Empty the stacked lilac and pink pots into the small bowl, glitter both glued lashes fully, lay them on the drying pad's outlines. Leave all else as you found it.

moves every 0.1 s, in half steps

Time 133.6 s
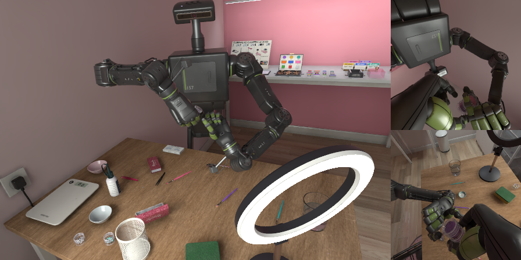C526 R492583441524574562551545427001t515530623i517548623m506546560r490543556l478542551e410544478 L500580441450417476517517403026t515481624i515425626m506456574r490460566l479461559e580608480

L492474503493494497500
L493470501493494497500
L491474501494496498500
L491480501496498498500
L490484498498498499500
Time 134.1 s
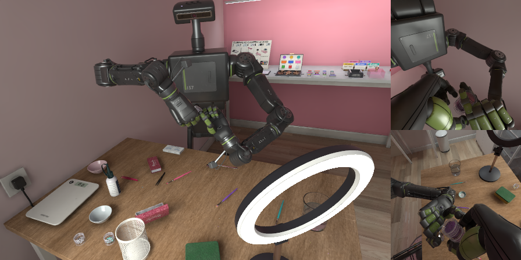C526 R492583441524574562551545427001t515530623i517548623m506546560r490543556l478542551e410544478 L498574441449417478521512403026t515481624i515425626m506456574r490460566l479461559e581606479

L490488498
L491490501
L495494502
hold
hold
L499498502t500494500i500505500
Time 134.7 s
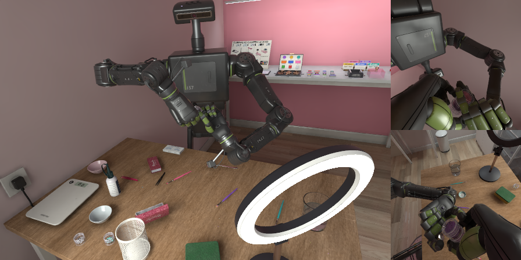C526 R492583441524574562551545427001t515530623i517548623m506546560r490543556l478542551e410544478 L496573440449417478522512403026t515481624i515425626m506456574r490460566l479461559e580606478

L500498500501502498500
L498496499i500506500
L497494501500500500500t500496500i500506500
L497492503t500496500i500506500
L497492501i500506500
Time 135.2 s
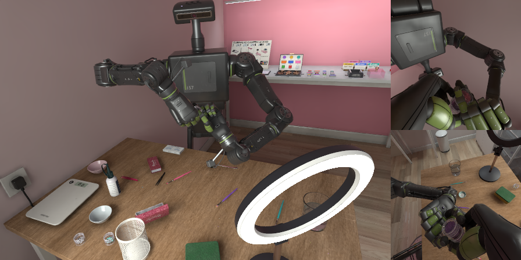C526 R492583441524574562551545427001t515530623i517548623m506546560r490543556l478542551e410544478 L495572440449417478521512403014t515474624i515434626m506456574r490460566l479461559e580605478

L497492501t500501500i500506500
L496492500i500506500
Li501507500
L497494501t500498500i500503499
L497494501t500493499i501507498m500500499r500500498
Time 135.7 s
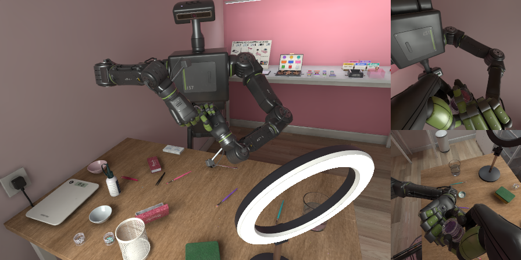C526 R492583441524574562551545427001t516530623i517548623m506546560r490543556l478542551e409544478 L495571440449417478521512403011t515474624i516440626m506456574r490460566l479461559e580605477

Rt502527491i504480489 L497494501t501489498i502510496m500500497r500500497l500500498
Rt503530488i505477486 Lt501488497i502511496m500500497
Rt502527491i504480489 Lt500488497i501511496m500500497r500500497l501500497
Rt502530488i504478487 Li501509497m500500497r500500497
Rt502533486i505475485 Lm500500497l501499498
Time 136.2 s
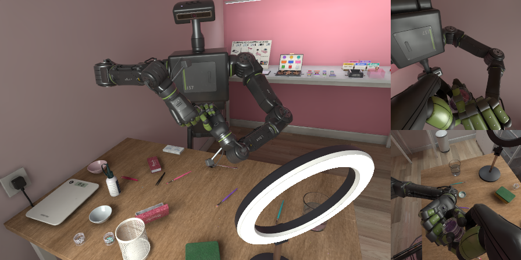C526 R492583441524574562551545427001t517531623i518547623m506546560r490543556l478542551e410544478 L494570440449417478521513403007t516472624i516443624m506455569r490460562l479461556e580605477

Rt502526491i504481490 Lt500493499i501505499m500500497r500500497l500500498
Rt501524492i503483491 Lm500500497l500500498
Lt500496499i500503499m500500497r500500497l500500498
Lt500492498i501508497m500500499r500499498l500499499
Lt501486496i502514495m500500499l500499499
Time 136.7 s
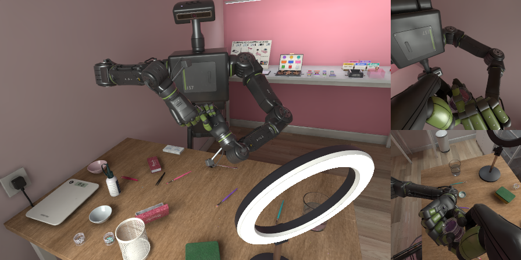C526 R492583441524574562551545427001t517531623i518547623m506546560r490543556l478542551e410544478 L494570440449417478521512403007t515471624i516443625m506455565r490459558l479460553e579605477

Lt501484496m500500499r500499499l500499499
Li502514495m500500498r500499498
Lt501485496l500499499
Ll500499499
Lr499499499
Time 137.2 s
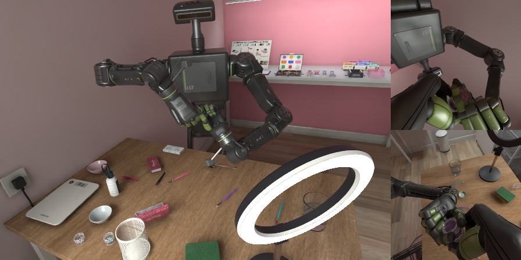C526 R492583441524574562551545427001t517531623i518547623m506546560r490543556l478542551e410544478 L494570440449417478521512403005t516469624i516444624m506455563r490458557l478458551e579605477

hold
Lt501488497i502510497m500500499
Lt500492498i501507498r500499499
Lt500495499i501505499
L497498501t499496499i500503499m500500501r500499500
L495496502t499497499i500503499m500500502r500501502l501501501
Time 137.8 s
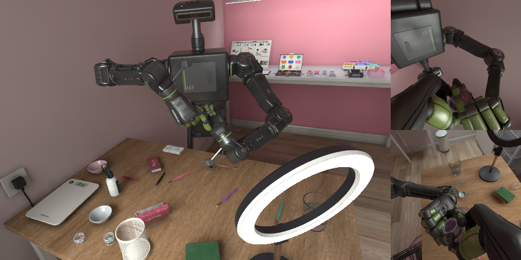C526 R492583441524574562551545427001t516531623i518547623m506546560r490543556l478542551e410544478 L494570439449417478521512403006t515471624i516442625m507455563r490457556l478458551e579605477

L495496502t500497499i500503499m500501503r500501503l501501502
Rt502526491i504481490 L495496502m500501503l501501502
Rt502529489i504478488 Lm500500503r500501502l500501502
Rt502532487i505475485 L496496500
Rt503534485i506473483
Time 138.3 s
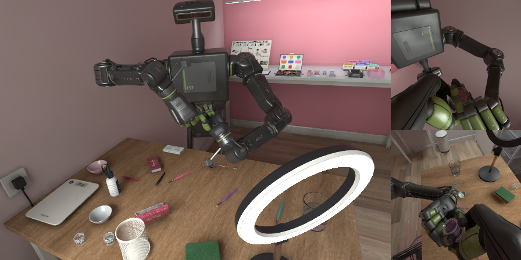C526 R492583441524574562551545427001t516531623i518547623m506546560r490543556l478542551e409544478 L494570439449417478521512403007t515471624i516442625m507456566r490459559l478460554e579605477

hold
Ri505474484
hold
hold
hold
Lt503488497i502511496m500500502r500500501l501500501
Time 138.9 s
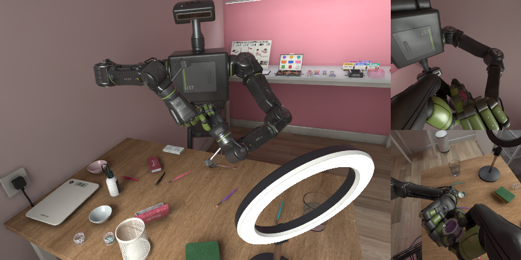C526 R492583441524574562551545427000t516531623i518546623m506546560r490543556l478542551e409544478 L493570439449417478521512403007t515471624i516442625m507456566r490459560l478460554e579605477

Lt504476492i504522490l501500500
L498498504t505466485i507531483m499500500r500499499l500499499
Lm500499499r500499497l500499498
Lm500500499l500499498
Li505526486r500499498l500499498
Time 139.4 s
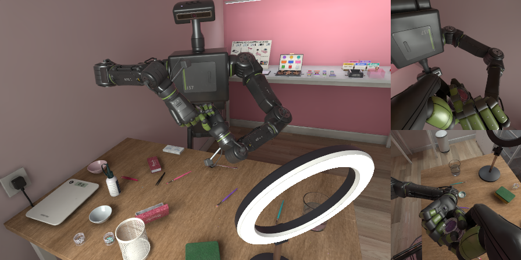C526 R492583441524574562551545427000t517531623i518547623m506546560r490543556l478542551e409544478 L493570439449417478522512403001t516467623i517448623m506454563r490458558l478459553e579605477

Li505525487m500501500r500499498
hold
hold
hold
hold
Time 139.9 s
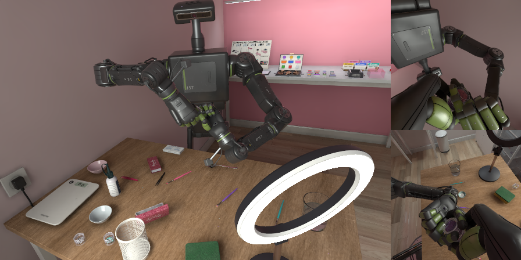C526 R492583441524574562551545427000t517531623i518547623m506546560r490543556l478542551e409544478 L493570439449417478522512403002t517468623i517448623m506454562r490457556l478458551e579605477

R501496503496506500500t503537483i506471480 L498498504504494500500t504464483i506528484l500500499
R501496503491512501500t504540481i507469478 L498500504509488499500t504462480i506530481
R501496503489514500500t504540480i507468477 L498500504511486500500t504462480
R500496500489514500500i507469478 L498498504510486502500
R501496498489516500500 L497500501510484502500i506528483e513508516
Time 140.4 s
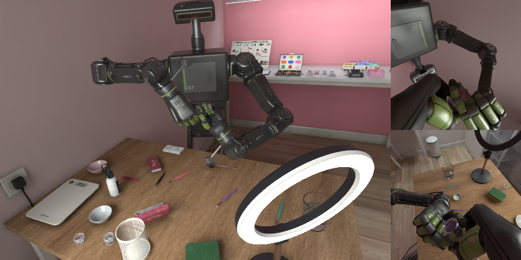C526 R492583441531579554543539418000t516531623i518545622m506546561r490543556l478542551e406542480 L493570439452419466532520407000t518467623i518450622m506454561r490457556l478458551e582607480

R501496498489516500500 L498500499511484500500
R500496500492510499500 L499500502t503462480i507531479
R501496503496504500500
hold
hold
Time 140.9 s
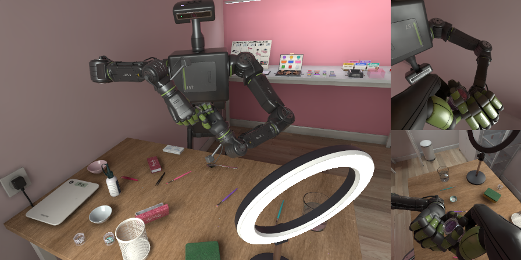C526 R492583440533580549539536415000t516531623i518546622m506547561r490543556l478542551e404541482 L493570439454420462536523409000t519467623i517450622m506455559r490457556l478458551e584608482

hold
R500494500
hold
hold
hold
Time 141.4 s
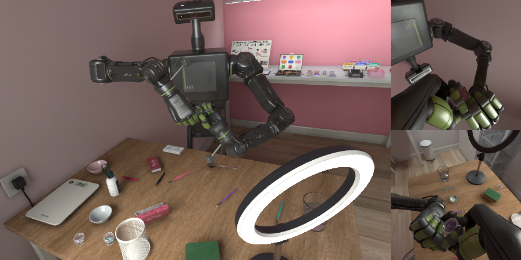C526 R492583440533580549539536415000t516531623i518546622m506547561r490543556l478542551e404541482 L493570439454420462536522409000t519467623i517450622m506455559r490457556l478458551e584608482

hold
hold
R500496500496504500500 L499502502504496500500
R500496500492510499500 L499500502508490501500
R500496500487516499500 L499500502514482502500
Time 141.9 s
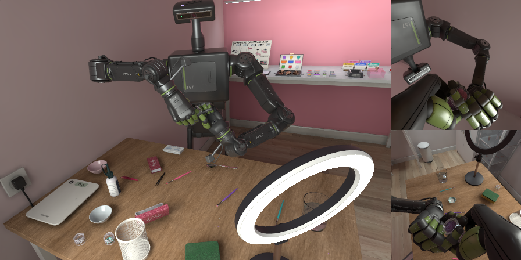C526 R492583440536582546535533413000t516531623i518545622m506547561r490543556l478542551e403540482 L493570438455421458539525412000t519467622i517450622m506455559r490457556l478458551e584608483

R499496502485520500500 L499500502516478502500
R500496500485520500500 L499500502514480502500
R500496500489514500500 L499502502511488500500
Li506529482
hold
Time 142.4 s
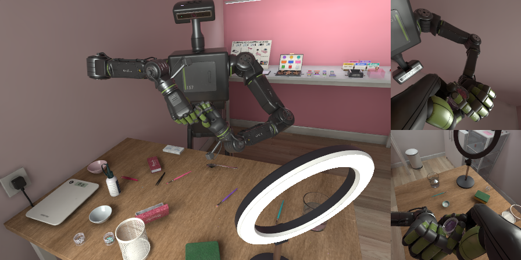C526 R492583440540584536526527407000t516531623i518546622m506546560r490543556l478542551e401538485 L494570438461424448548532418000t521467622i518452621m506455559r490457556l478458551e586612487

hold
R500494500
hold
hold
hold
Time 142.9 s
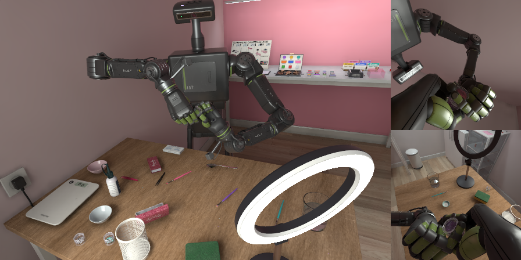C526 R492583440540584536526527407000t516531623i518546622m506546560r490543556l478542551e401538485 L494570438461424448548532418000t521467622i518452622m506455559r490457556l478458551e586612487

hold
hold
hold
hold
L499502502508490501500
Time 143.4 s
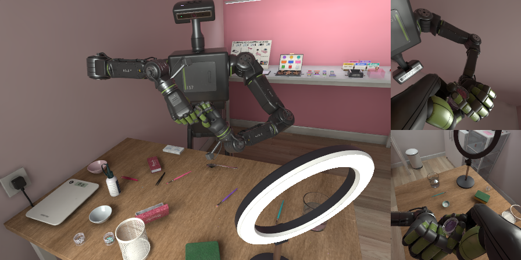C526 R492583440540584536526527407000t516531623i518546622m506546560r490543556l478542551e401538485 L494570438461425447548532419000t521467622i518452622m506455559r490457556l478458551e586612487

L499502502513484501500
L498502504511488500500
hold
L499502502
hold
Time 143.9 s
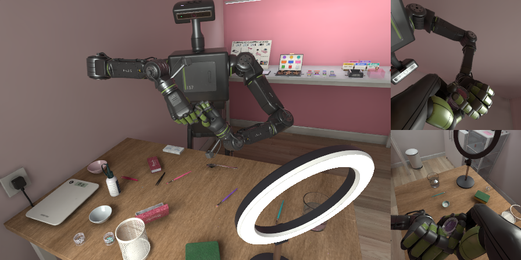C526 R492583440540585536526527407000t516531623i518546622m506546560r490543556l478542551e401538485 L494570437464427442553536423000t521467622i518452622m506455559r490457556l478458551e586614490

hold
hold
hold
hold
hold
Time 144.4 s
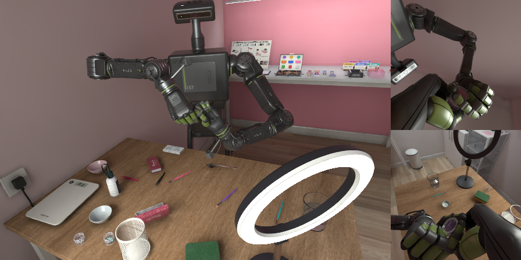C526 R492583440540585536526527407000t516531623i518546622m506546560r490543556l478542551e401538485 L494570437464427442553536423000t521467622i518452622m506455559r490457556l478458551e586614490

R500496500492508499500 L499502502504494500500
R500496500487516499500 L499502502506490500500
R499494502485520500500e495474513 L498500504508490501500
R499496502485520500500 L498500504508490501500
R500496500485520500500 L498500504508490501500
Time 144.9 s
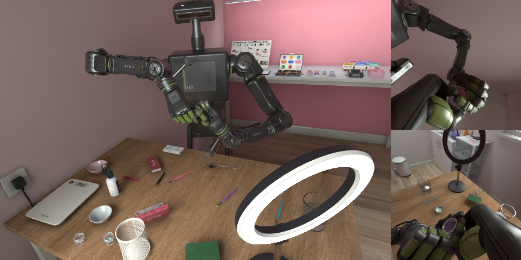C526 R492583439544587521513517402000t516531623i518546622m506546560r490543556l478542551e399534487 L494570437469429437558539428000t521467622i518452622m506454560r490457556l478458551e586616493

R500496500487518501500 L499502502508492501500
hold
R500498500496504500500
hold
hold
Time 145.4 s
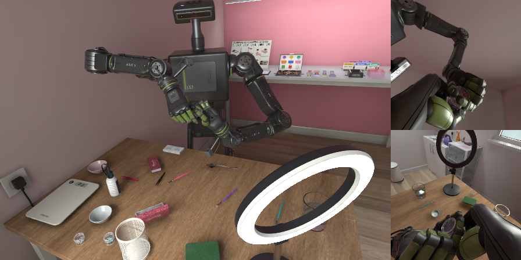C526 R492583438546588514507512401000t516531623i518546622m506546560r490543556l478542551e399533488 L494570437470431434559541430000t520467622i518452622m507454560r490457556l478458551e586617494

R501498503
hold
hold
hold
R501498503504498502500t504539482i506471480 L498500504500500500500
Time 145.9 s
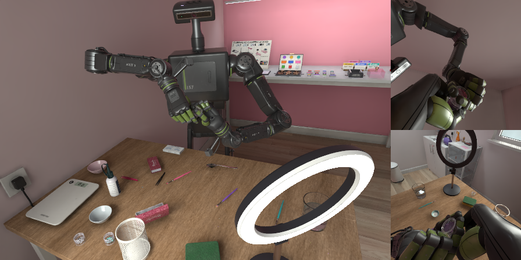C526 R492583438546588514507512401000t516531623i518546622m506546560r490543556l478542551e399533488 L494570437470431434559541430000t520467622i518452622m507454560r490457556l478458551e586617494

R501498503507492503500t503526491i503486492m500501504r500498502l501499502 L498500504498504499500
R500496500507490503500t500503500i498512502m500499508r500499504l501499503 L499502502494508498500i507530480
R498492499508490501500t499489501i497527503m500496511r500498509l501498507 L498502504494510500500
R498490499508490501500t499487501i497529502m500497513l501498506 L498502506492512499500
R498490499508488501500t500488500m500499510r500499505 L498500506489514500500
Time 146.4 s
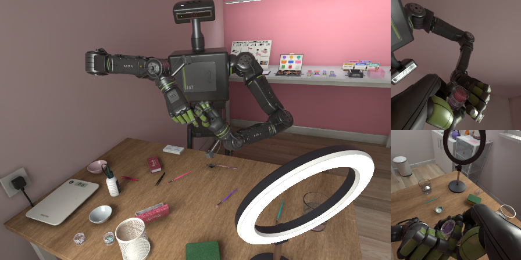C526 R492582438543587525517519403022t514520624i515573625m506543572r490541564l479539558e399534487 L493570438464427442553535423000t521467622i518452622m506455559r490457556l478458551e586614491

R497492501510486502500t501493500i500506500m500501508r500500502l500500502 L501500503489516500500
R497494501511486500500m500501503 L501498503487518499500
R499494502510486497500m500501500r500500501l500500501 L501498503486518498500
R501494503509486495500t500502500m500500498 L499498502486518498500t499465484i506527483
R501494503509486495500t500504500i500499500e505512493 L499498502487518499500t497472489i504521488m500500503r499499499
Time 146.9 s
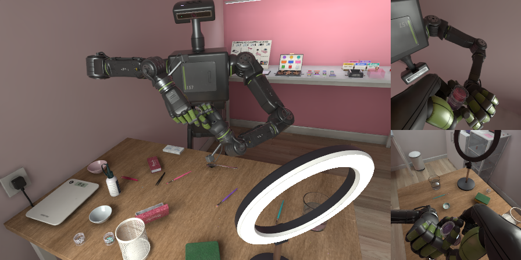C526 R492580438541583538530527408028t515516624i515575625m506544575r490541566l479539559e400538485 L493570438455421458539525411000t522467622i518452622m506455559r490457556l478458551e584610484

R501496503509484495500 L500496504487518501500t497473490i504519490
R501494503507484494500 L500496504487518501500i504520489
R501494503507486494500 L501498503487518499500
R501494503507486492500 L501498503487518499500
R501496503507488494500 L499496502487518499500
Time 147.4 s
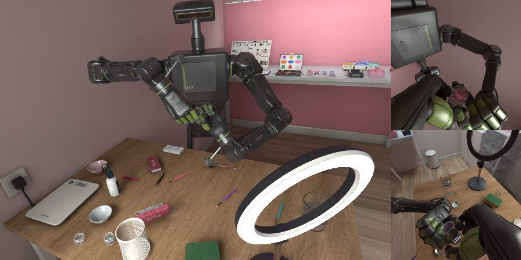C526 R492579439540578549544531416025t515519624i515574625m506543575r490541566l479539559e401542483 L493570439449417476523514404000t521467623i518451622m506454559r489456555l478458550e580606478

R501496503504492495500
Lt499469486i505524486
Lt500465483i506527483
Ri500499501 Lt501462480i507530479
L499498502
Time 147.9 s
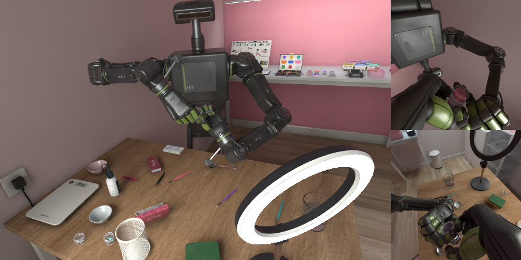C526 R491579439540577551546531417025t515519624i514575625m506543574r490541566l479539559e402543482 L493570440448417479520512403000t521466622i518452622m506454559r489456555l478458550e578604476

hold
Ri501498500 Li506529481
hold
hold
hold
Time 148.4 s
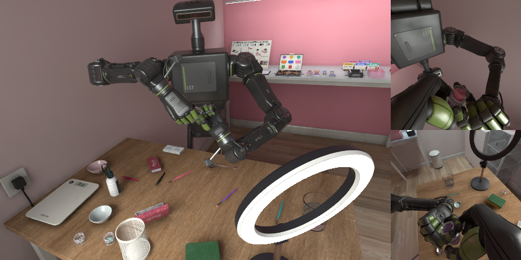C526 R491579439540576551546531417025t515519624i515575626m506543574r490541566l479539559e402543482 L493570440448417479520512403000t522466622i518452622m506454559r489456555l478458550e578604477

R506500507499508502500
R507502509499518502500
R506502511499520502500
R505502509499518502500i502498499
R504500506500512500500e498486506
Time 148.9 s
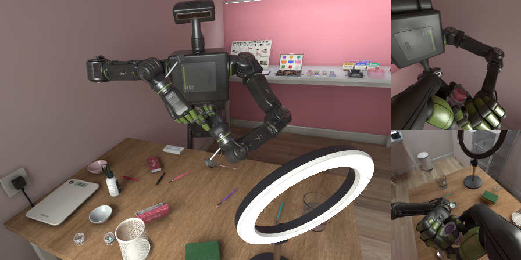C526 R493579439546577544533531411024t515519624i515574625m506543574r490541566l479539559e400541484 L493570440448417479520512403000t522466622i518452622m506454559r489456555l478458550e578605477

hold
Ri500499500
hold
Rt501500501
Ri500500501
R502500505t501505500i500496500
R504502506t501506500i500496500
R504504506501500503500t500506500i500495500
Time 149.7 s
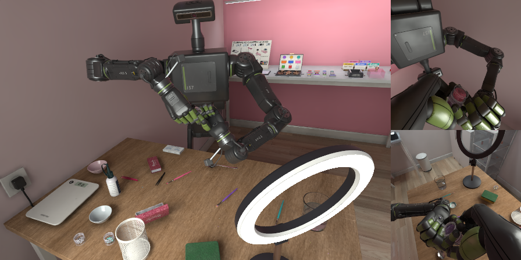C526 R493579440546577544532532411020t515522625i515572625m506543574r490541566l479539559e400540485 L493570440448417479520512403000t522466622i518452622m506454559r489456555l478458550e578604477

R504504506t500505500i500495500 L499496502499500502500
R504502506t500505500i500495500
R504504506t501506500i500495500
R506504507t501500500i500494500
R505506509i501494500
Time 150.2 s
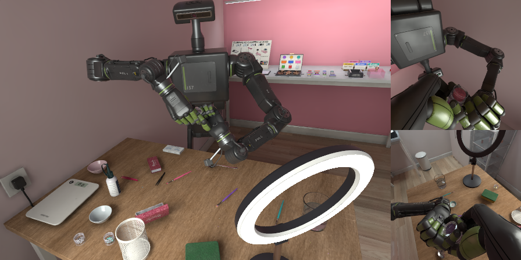C526 R493580440546577544532532411015t514525625i515567626m506543574r490541566l479539559e400539484 L493570440448417480520511403000t522466622i518452622m506454559r489456555l478458550e578605477

R507506509i501493500
R507506509i501493500
R507506509i501492499
R507506509i501491499 L496494498
R507506509i501491499
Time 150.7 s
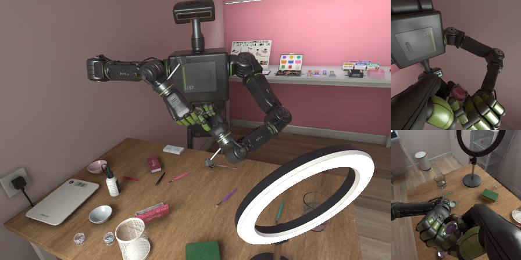C526 R494581440546577544531532411014t515524625i515562626m506543572r490541566l479539559e400540484 L494571440448417480520512403000t523466622i518452622m506454559r489456555l478458550e578605477

hold
Ri501491499
Ri501491499
Ri501491499
R506502511t500507498i501491497m500501502
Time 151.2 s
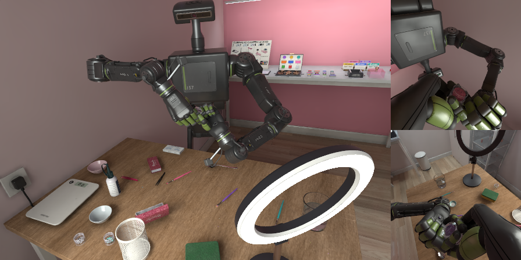C526 R494582440546577544531533411014t515522625i515560627m506543573r490541566l479539559e400540484 L493570440448417480519511403000t522465622i518452622m506454559r489456555l478458550e579605477

Rt500513497i502487495m500500499r500500498l500500498
Rt501517496i503484493m500500497r500500497l501500497
Rt502526493i504478490m500500497
Rt504538485i506471483m500500497r500500497l501501497
Rt504538484i506471483m500500497r500500497
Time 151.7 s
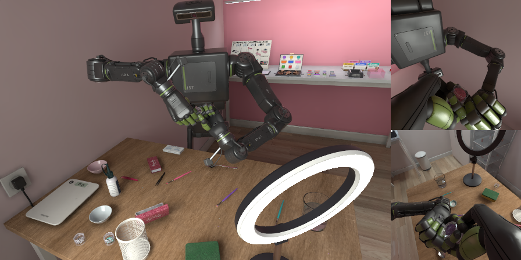C526 R494582440546577545531533411006t516526624i517549623m506546569r490541562l479540556e400540484 L493570440448417480519511403000t522465622i518452622m506454559r489456555l478458550e578605477

Ri506473484m500500497l500500498
Rt504536485m500500497r500500497l500500498
Ri506473484m500500498l500500498
Ri506472483m500499498r500501497l500501498
Rm500499498l500501498
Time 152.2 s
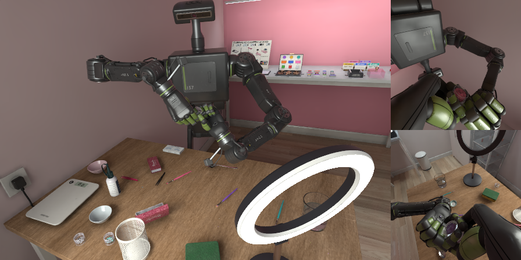C526 R494582440546577545531533411005t515528623i517550623m506547566r490541558l479540553e400540484 L493570440448417480520511403000t522466622i518452622m506454559r489456555l478458550e578605477

hold
Rt504535486m500499498r499501498l500501499
hold
hold
hold
Lt499469486i505524485
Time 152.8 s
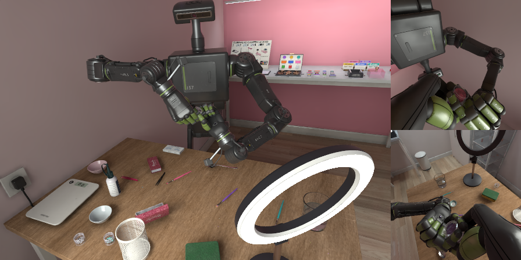C526 R494582440546577545531533411004t515528623i517550623m506546564r490542556l478541551e400540484 L493570440448417480520511403000t521466622i518452622m506454559r489456555l478458550e578605477

L499496497504500502500t497476491i503518491e497496497
L499494497509500504500t496484495i501511495
L501492498511498505500t496488497i501507498
L502492496511498505500t497490498i501505499
L502492496511498505500t497491498i501503499
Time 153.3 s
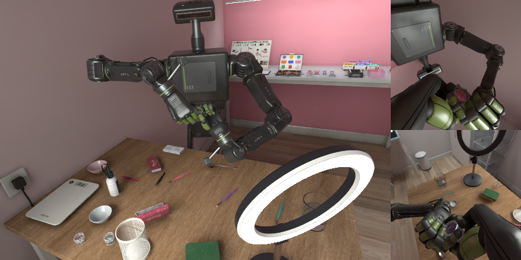C526 R494582441546577545532533411003t514530623i517549623m506546563r490542556l478541551e400540484 L494570440450417474520519404002t519468624i517449624m506454560r489456555l478458550e579606478

L502492496509498504500t497493499i500503499
Lt498494499i500502499m500501503r500501501
Lt498495499m500501504l501500501
L501494498502500501500t498495499i500502500r500501502l501500502
Lt498496499i500502500m500502505l501501502
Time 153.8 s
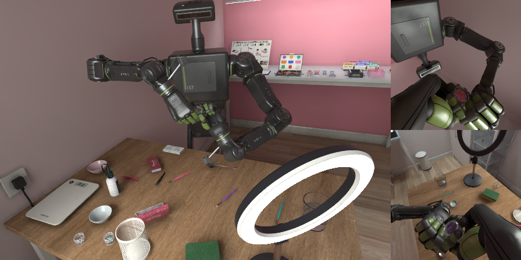C526 R494581441546577545532533411003t514530623i517549623m506546563r490542556l478541551e400540484 L494570439451418470520523405003t518468624i517447624m506454560r490457557l478458551e580607479

Li500502500r500501502l501501502
Lt498497499m500502506
Lr500501502
Ll500500501
hold
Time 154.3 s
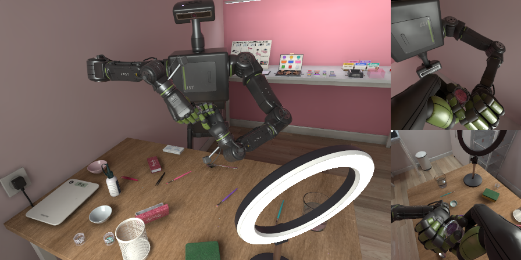C526 R494581441546577545532533411003t514530623i517549623m506546563r490542556l478541551e400540484 L494570440451418470520523405003t517469624i517445625m506456562r490459559l478460553e580607479

hold
Li500503499m500500506
Ll501500501
L501494498502496501500
L501494498504490500500t499497499
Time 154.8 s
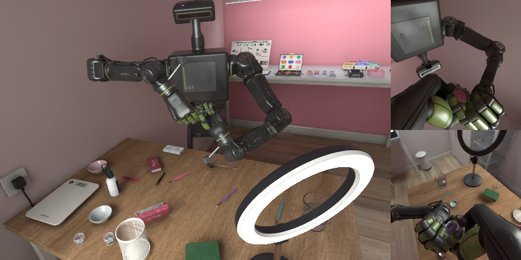C526 R494581441546577545532533411003t514530623i517549623m506546563r490542556l478541551e400540484 L494570439452418469521524405003t517469624i517445625m506456562r490459560l478460555e580607479

L501494498509486499500
L501494498511484500500
L501494498509486499500
hold
L501496498502496501500
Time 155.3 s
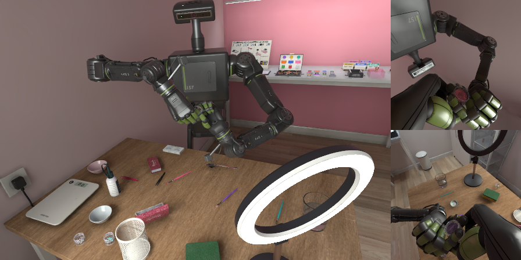C526 R494581441546577545532533411002t515530623i518549623m506547563r490542556l478541551e400540484 L494570439454421459530530409004t518469624i516445625m506456563r490459560l479460555e583609483

hold
hold
hold
Rt505538482i507468479m500498500r500501499 Lt498488496i502515494m501500506r500500501
Rt505539481i507467478 Lt500474489i505528485m501500505
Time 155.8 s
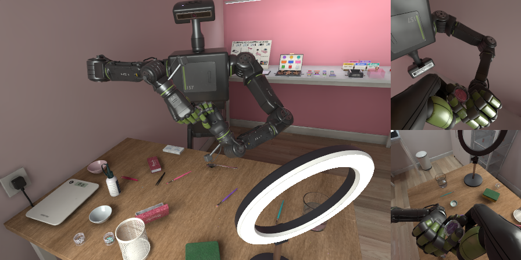C526 R494582441546577545532533411002t515530623i518549623m506547563r490542556l478541551e400540484 L494570439455421459531530410004t518469624i516445625m506456563r490459560l479460555e583609483

Lt502461480i509538474m500500503r500499499l500500499
Lt502461480m500500502r500499497l500499498
Li507533477m500500502
Lt502462480i507532479r500499497l500499498
Lm500501502l500499498
